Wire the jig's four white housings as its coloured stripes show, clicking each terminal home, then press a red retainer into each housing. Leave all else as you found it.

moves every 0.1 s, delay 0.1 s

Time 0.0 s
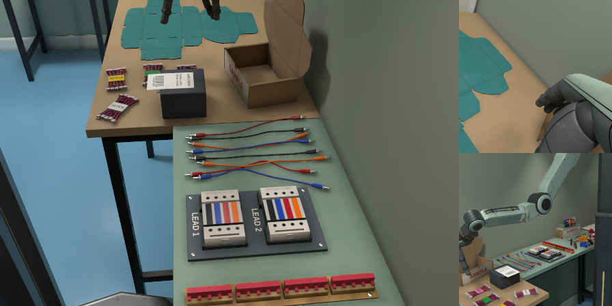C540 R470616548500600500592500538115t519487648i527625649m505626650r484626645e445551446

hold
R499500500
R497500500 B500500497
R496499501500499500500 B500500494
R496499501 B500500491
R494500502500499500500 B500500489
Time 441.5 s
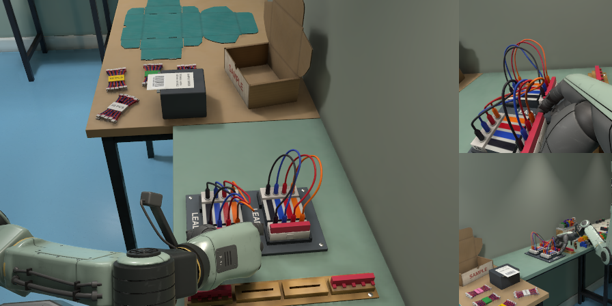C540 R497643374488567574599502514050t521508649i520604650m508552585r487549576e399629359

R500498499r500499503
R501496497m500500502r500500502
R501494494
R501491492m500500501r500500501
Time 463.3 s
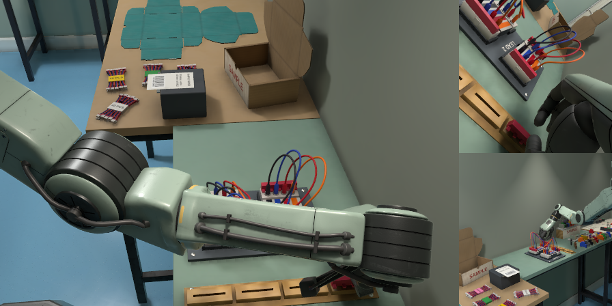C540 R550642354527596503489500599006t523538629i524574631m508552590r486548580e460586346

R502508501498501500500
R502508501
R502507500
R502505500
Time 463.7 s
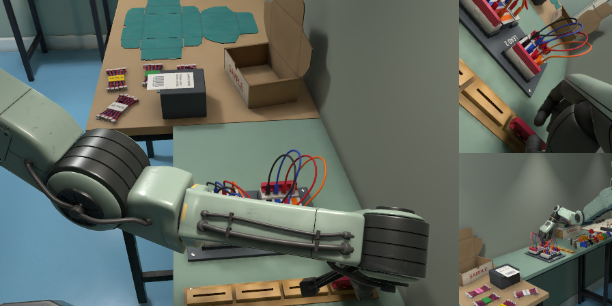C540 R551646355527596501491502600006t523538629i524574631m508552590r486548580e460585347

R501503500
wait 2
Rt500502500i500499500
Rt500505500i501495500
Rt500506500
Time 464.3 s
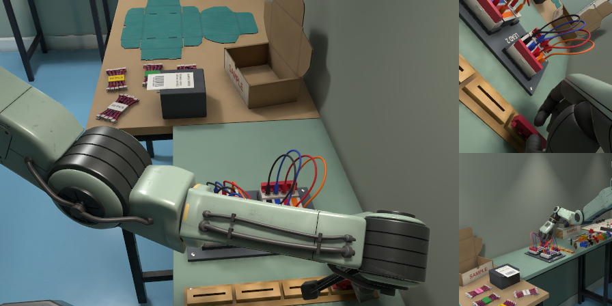C540 R551647355527596501491502600005t523539629i524574631m508552590r486548580e461585347

Ri501494500
R500500500t500503500i500495500
Rt500498500i500495500
Rt500500498i500498498r500500499
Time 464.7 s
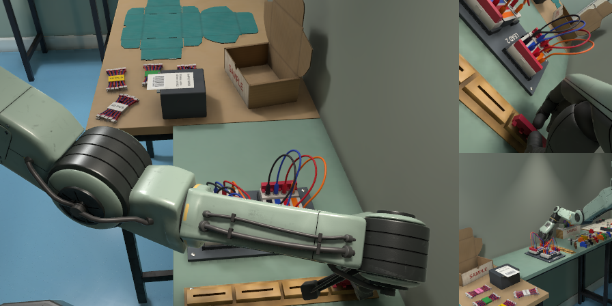C540 R551647355527596501491502600000t523543629i525568631m508552590r486548580e461585347

Rt500504497i500497497m500500497r500500497
Rt501508496i501495496m500499496r500500496
hold
Rt501507497i501494497m500500496r500500496
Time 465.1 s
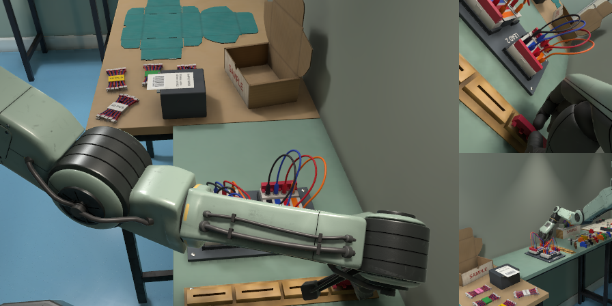C540 R551647355527596501491502600000t522543628i525567630m508551586r487548576e461585347

Rm500500496
Rm500500496r500500497
Rm500500496r500501497
hold
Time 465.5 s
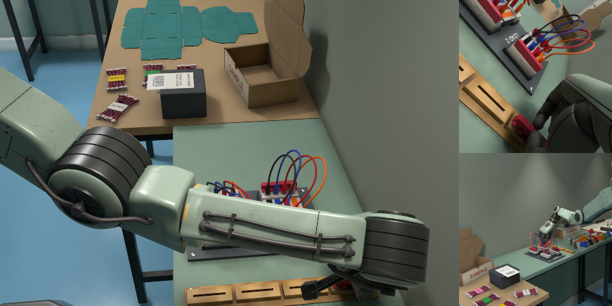C540 R551647355527596501491502600000t522543628i525567630m508552581r487549573e461585347

Rm500500496r500501497
R500499500
R500497500m500501497r500501497
R500495500
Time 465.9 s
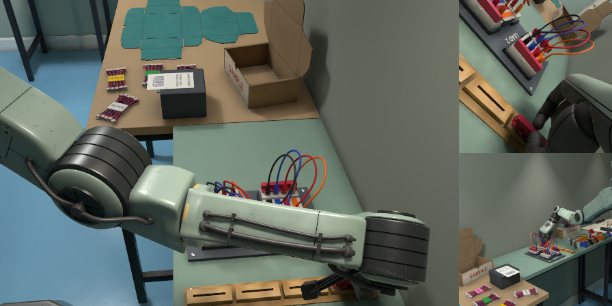C540 R551647355527596501491502600000t522543628i525567630m508552578r486550570e461585347

R500493500
R500491500m500501499r500502499
R500489500
R500490500
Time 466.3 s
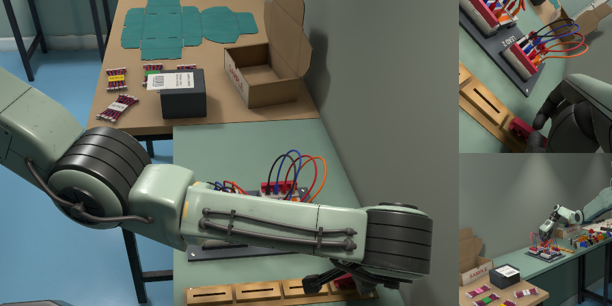C540 R551643355527596501491502600000t523543628i525567630m508553576r486551568e460585347

R500493500
R500496500t501505498i501496498
Rt500503499i500497499m500500501r500499501
hold
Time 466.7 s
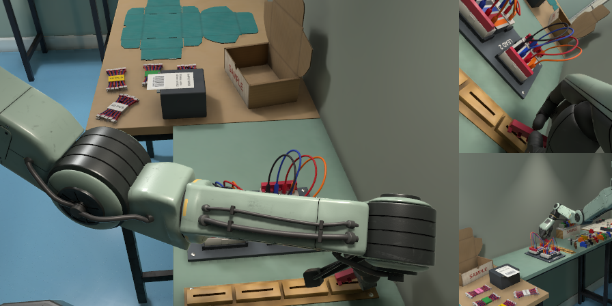C540 R551641355527596501491502600000t522543628i525567630m508554576r486552567e460585347

Rm500500502r500499502
Rt501504498
R499495501i501496498
R496487503501500499500
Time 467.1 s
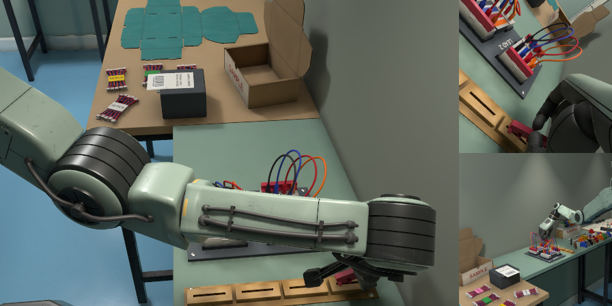C540 R551641355527596501491502600000t522543629i525567631m508554578r486551569e460585347

R491480507503501499500r500500499
R486474511504502498500t500505498m500500499
R482471514504503498500t500506497i501495497
R479469517506503498500t501507497i501494497r500501499
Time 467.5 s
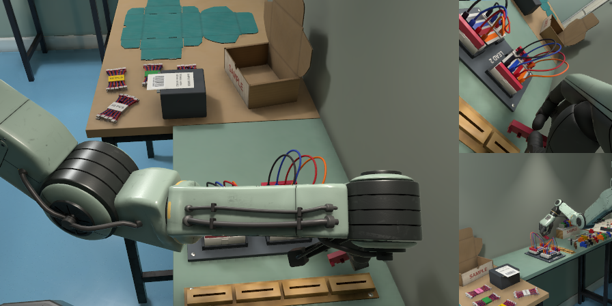C540 R546631358530595504493498600000t522543629i525567631m508554577r486551569e456591348

R477468519507503498500t501508496i501493496m500500499
R475468523506504498500t501509496i501492496
R472469528506504499500
R471472533506503500500i502491495
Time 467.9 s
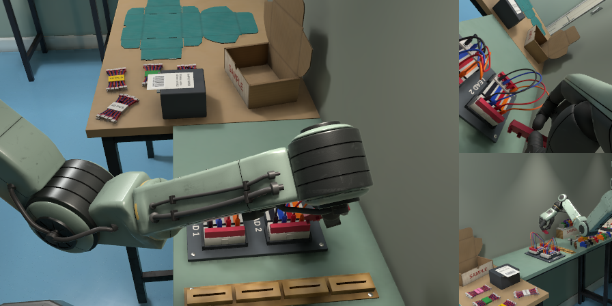C540 R536616368534593510499490599000t522544629i525567631m508554576r486552568e448601350

R471477538505502501500
R472482541
R472487544502500502500
R472493545502501503500
